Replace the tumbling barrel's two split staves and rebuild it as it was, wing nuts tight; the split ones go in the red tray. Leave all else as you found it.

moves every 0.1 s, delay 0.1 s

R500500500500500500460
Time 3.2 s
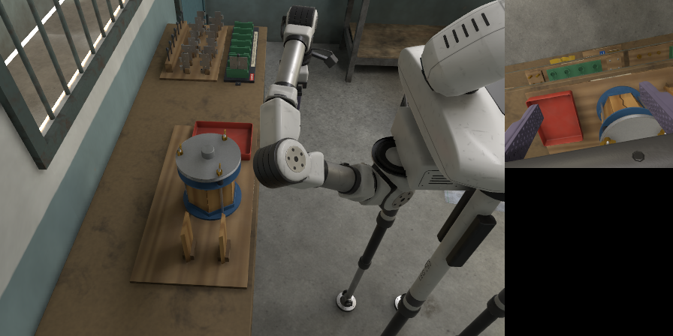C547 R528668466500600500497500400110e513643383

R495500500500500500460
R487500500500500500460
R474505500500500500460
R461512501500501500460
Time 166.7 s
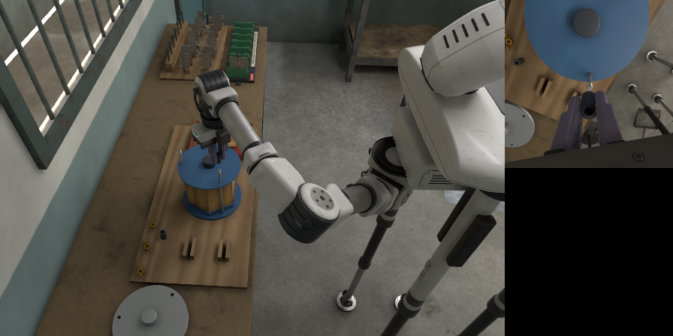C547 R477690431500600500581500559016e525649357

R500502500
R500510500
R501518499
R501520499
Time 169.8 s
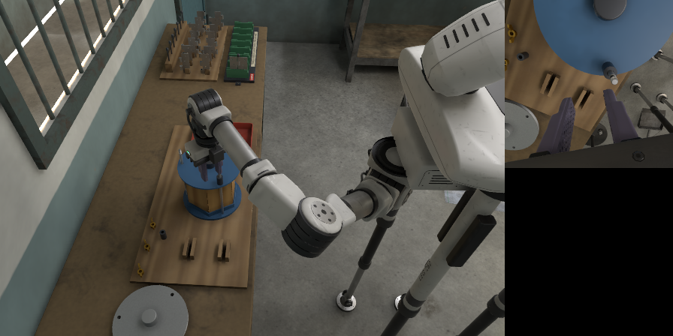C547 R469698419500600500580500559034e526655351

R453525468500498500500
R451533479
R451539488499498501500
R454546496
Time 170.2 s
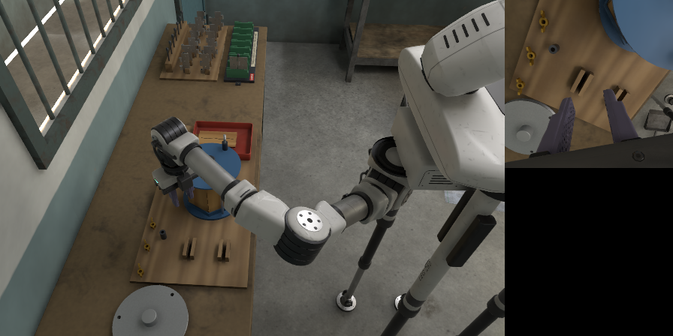C547 R449711409500600501579499561034e519664354

R460550501499499501500
R469554505500499501500
R477554506500499501500
R487545505
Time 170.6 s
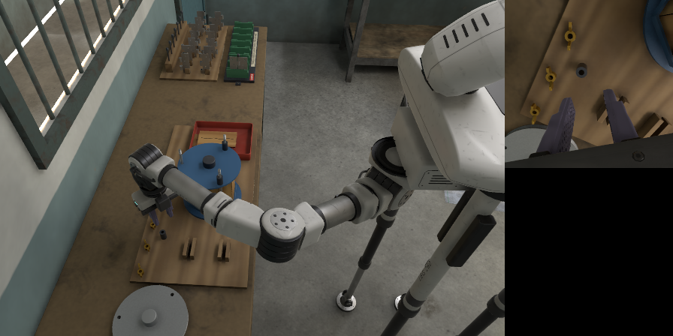C547 R435732410500600500578499563034e511675361

R494532503
R498517501
hold
hold
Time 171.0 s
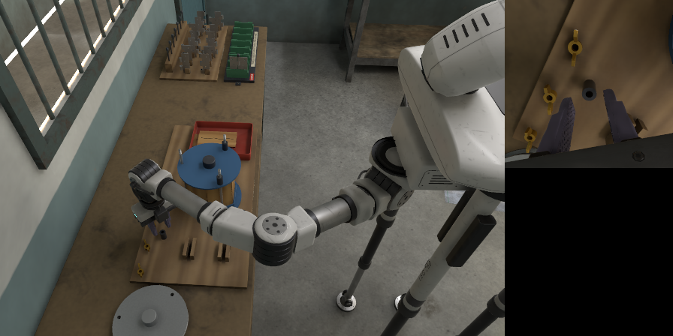C547 R434741410500600500578500563034e510680362

hold
R500509501
R500518501
R500522500
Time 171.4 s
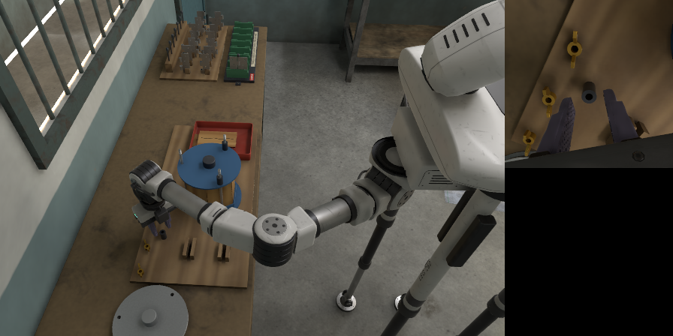C547 R434744411500600500578500563034e510681362

R500519500500499500500
R501511500
hold
R500500500
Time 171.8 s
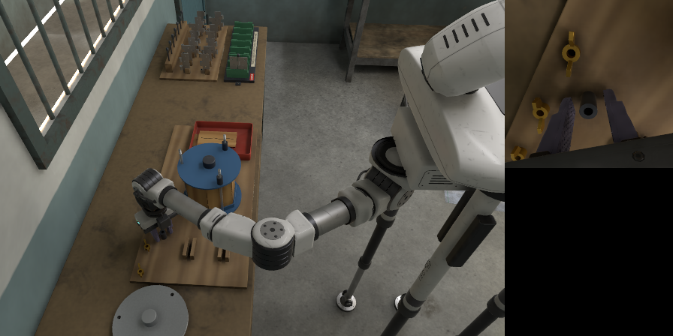C547 R434749411500600500577500563034e510684362

R500500500500500500466
hold
hold
hold
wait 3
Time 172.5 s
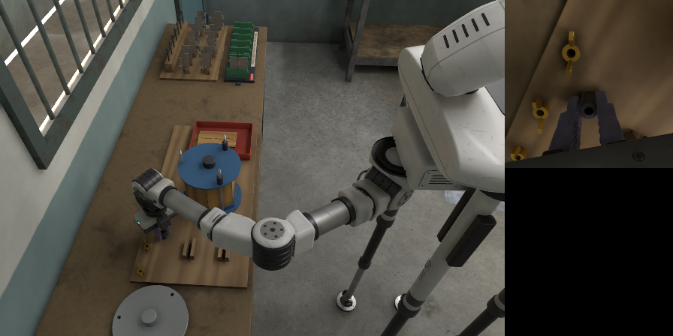C547 R434749411500600500577500563017e509684362

hold
R500489500
R500476501
R501460502
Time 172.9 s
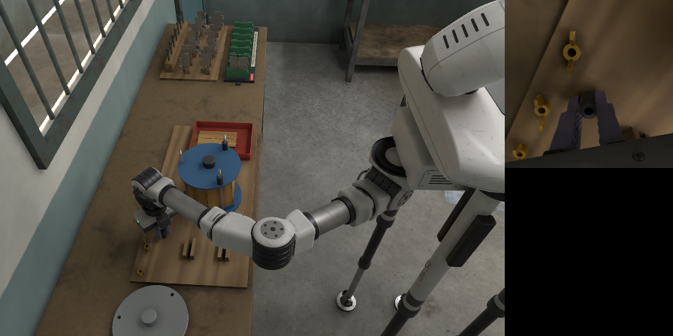C547 R434745411500600500577500563017e510681362

R502450504500499500500
R503444507500498500500
R504442512500498500500
R506443518500497499500
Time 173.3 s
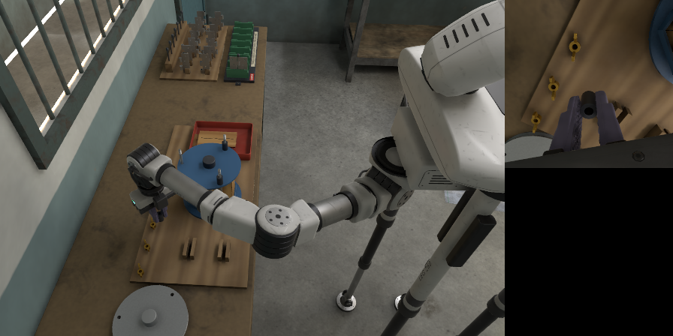C547 R435723414499600500576500565017e510670364

R508445523500496499500e498476516
R510448529500496500500
R511452534500496500500
R514458540500496500500
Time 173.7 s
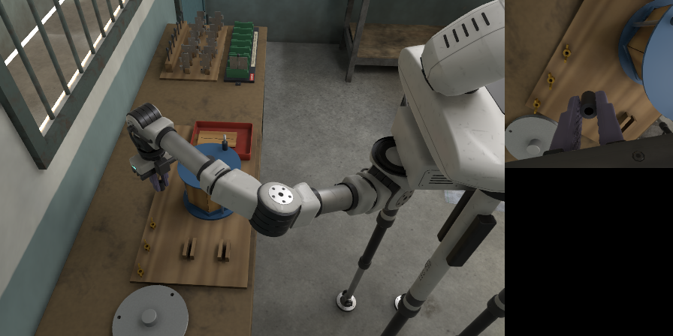C547 R439701425500600500572500569017e509660371

R516465545500497500500
R517474548500498500500
R516482546500498500500
R512494537
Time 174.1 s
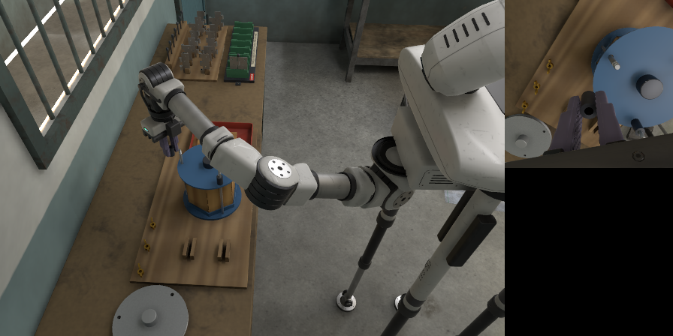C547 R446689444500600500570500572017e508653383

R508501525
R504504512
hold
hold
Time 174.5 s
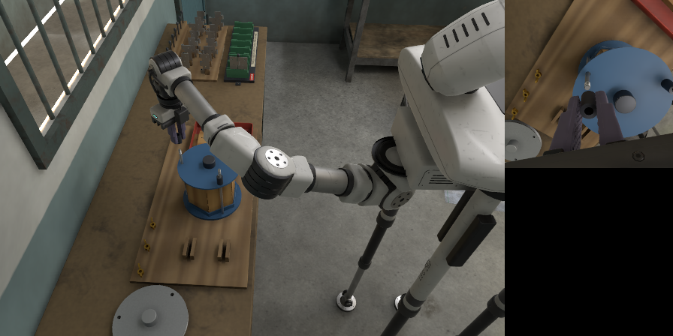C547 R448690451500600500569500572017e507653386

hold
R499509499
R498517499
R498519499
R499516500
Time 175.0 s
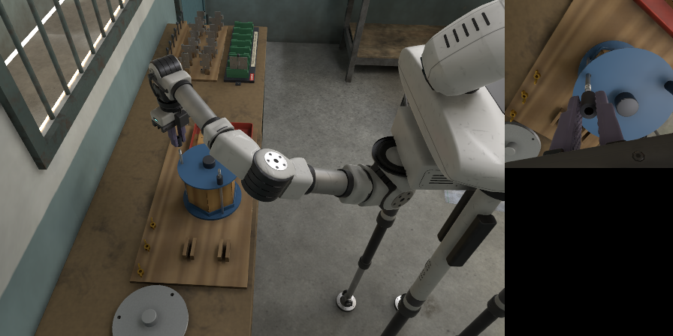C547 R447694451500600500569500572017e506656385

R500518500
R500522500
R500527499
R500529499
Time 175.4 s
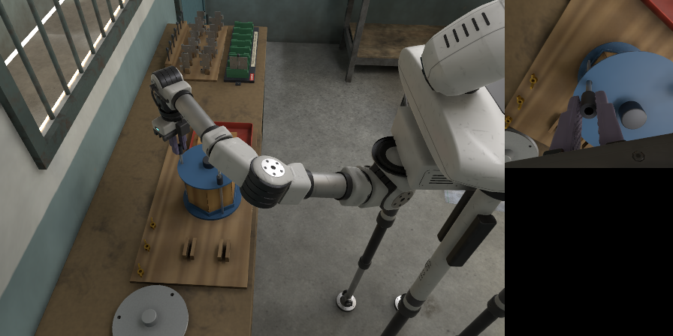C547 R447702451500600500569500572017e505660382

R500524500
R500516500
R500508500
hold
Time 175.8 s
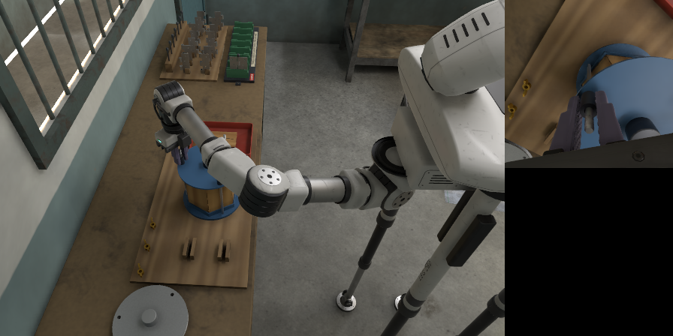C547 R447711451500600500569500572017e504663381

hold
R500501500500500500517
hold
hold
hold
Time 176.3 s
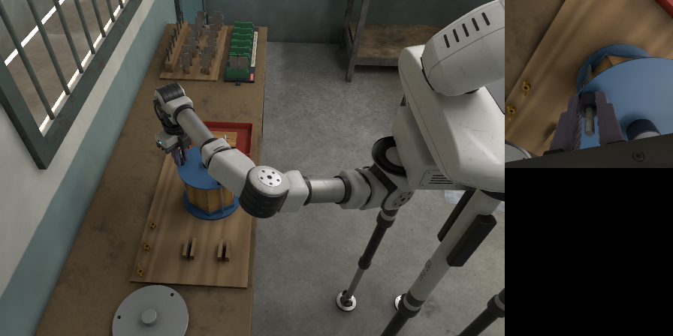C547 R447712450500600500569500572025e504663381

hold
R500500500
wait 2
R500489500
R500477500
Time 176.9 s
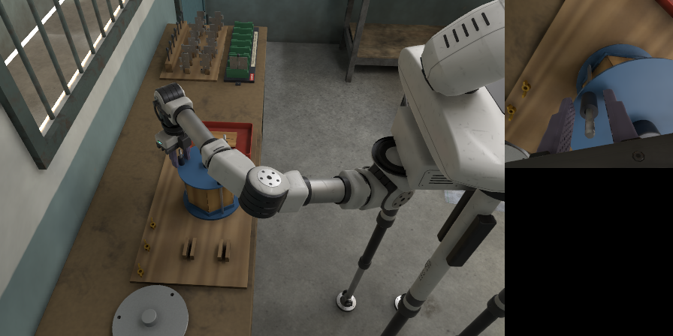C547 R447710450500600500569500572034e505663381

R500466501
R500463499500500500524
R499466490
R498473477
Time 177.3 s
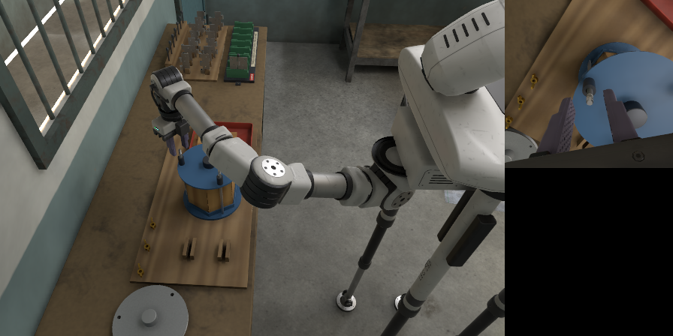C547 R447696449499600500569500572034e506656383

R495483460
R493492447
R492501440500499499500
R492506440
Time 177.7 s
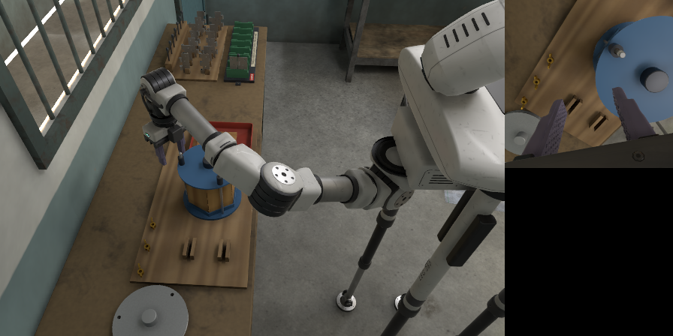C547 R445692429500600500569500572058e511655372

R492510440
R493512441500499500500
R493515441
R493517442
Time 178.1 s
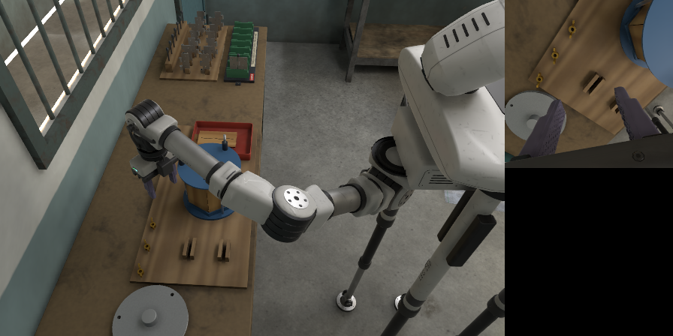C547 R441697404500600501568500573058e517658360

R492520443499499500500
R492522443
R493525444500499500500
R494528446500499500500
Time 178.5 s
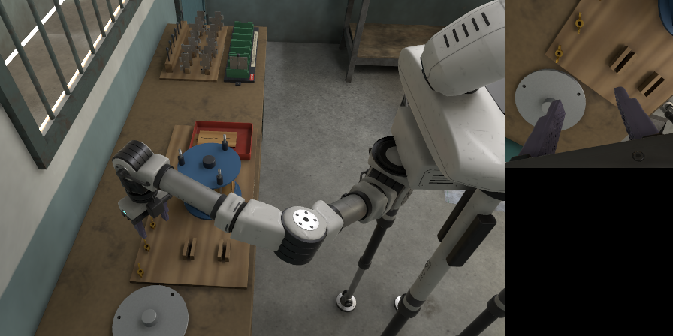C547 R438706381500600500567500574058e522664351

R493531448
R493534450500499500500
R494539454
R495543458
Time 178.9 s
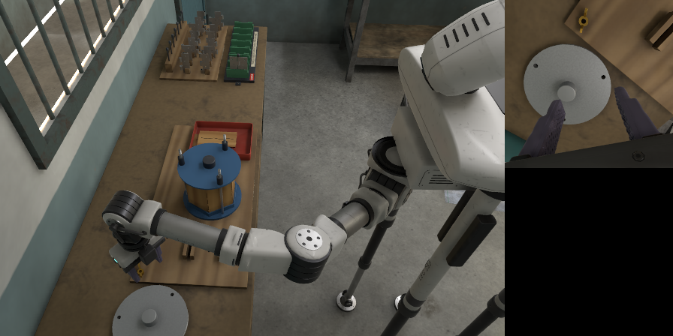C547 R435720360500600501566499575058e524672346

R496546466499499500500
R497547475
R498540486
R499528493
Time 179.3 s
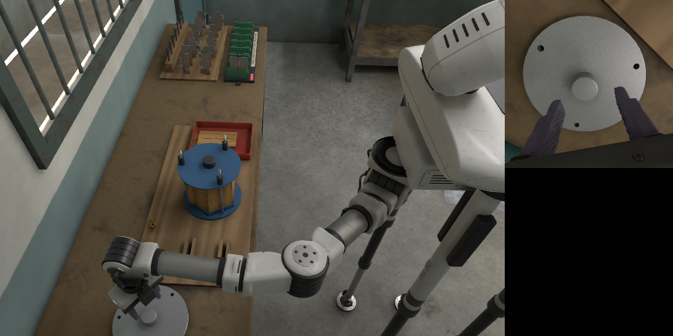C547 R434738349500600500566500575058e524681344

R500514498
hold
hold
hold
hold
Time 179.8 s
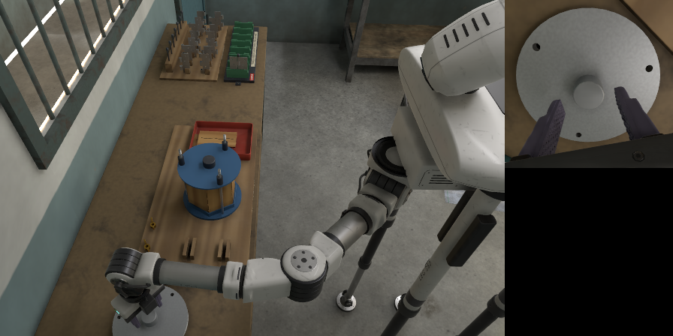C547 R434742348500600500566500575058e524683344

R500508500
R499516500
R500520500
R500517500
R500510500
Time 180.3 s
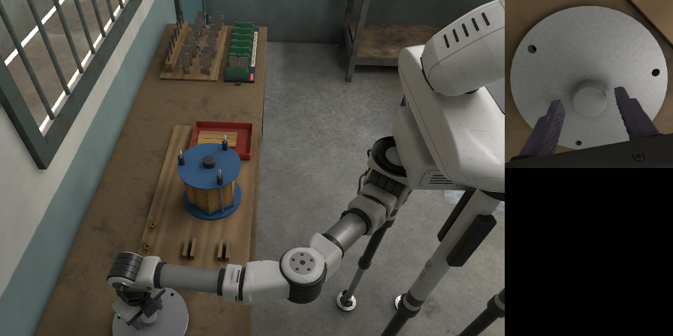C547 R434748348500600500566500575058e524686344

R500504500
hold
R500500500500500500460
R500500500500500500460
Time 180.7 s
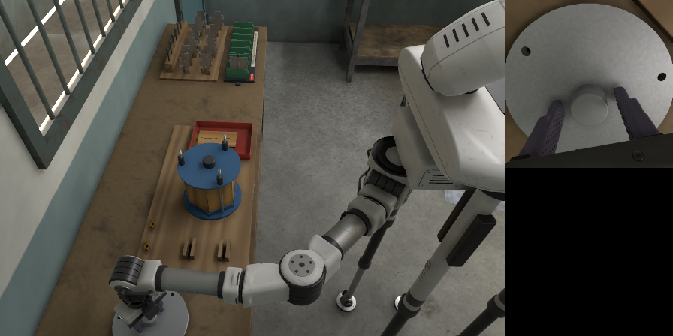C547 R434750348500600500566500575058e524687344

R500500500500500500460
R500500500500500500460
R500500500500500500462
hold
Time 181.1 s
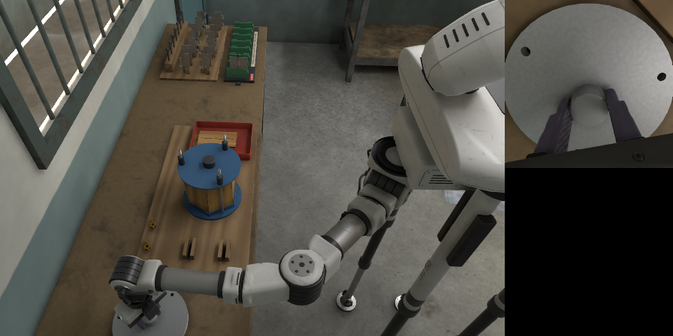C547 R434750348500600500566500575037e524687344

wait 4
R500488500
R500474501
R500453503
R502436507500500501500
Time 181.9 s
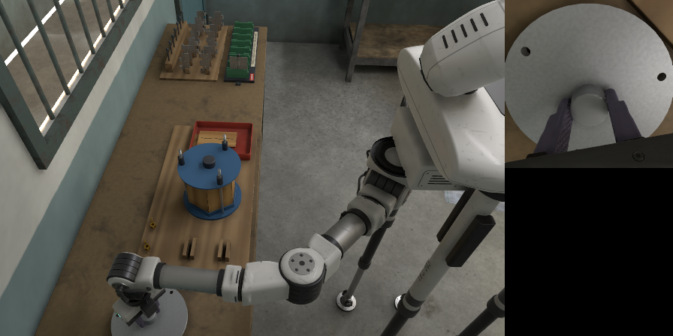C547 R434742349501600500566499575037e524683344

R505431514
R507435520
R509440527
R511444534
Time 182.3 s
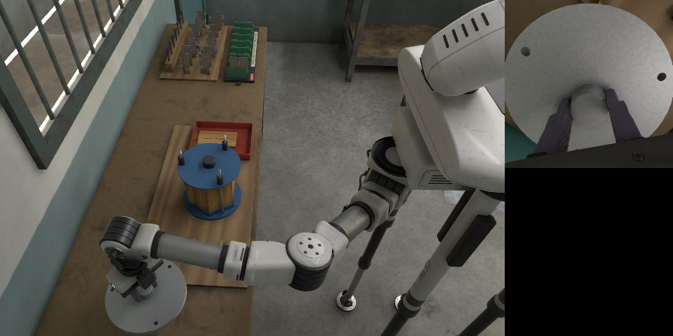C547 R436716356500600500566500575037e525670345

R514449541
R516454546500499500500
R517460551
R518466554
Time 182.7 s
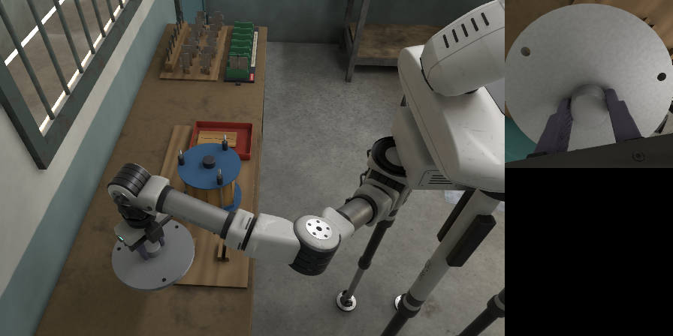C547 R443698375500600500565500576037e527659348

R519471557
R519475558
R520480559
R520484560500500501500
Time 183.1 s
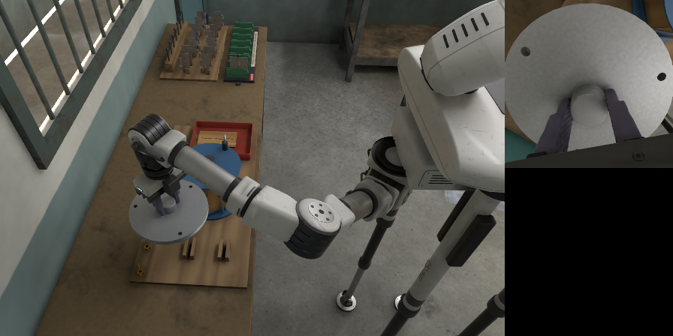C547 R451689398501600500565500576037e525653353

R520487561
R520490562
R521493561501500500500e486496522
R521496560e485497524
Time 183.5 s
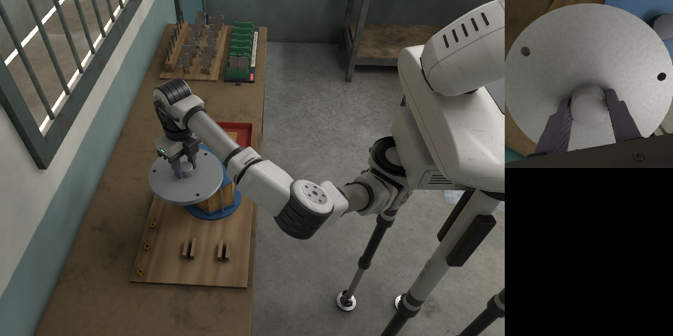C547 R459686424500600500564500577037e521649361

R520499558500500500500e486495526
R518502555e487494528
R515504543
R510505528e490506514
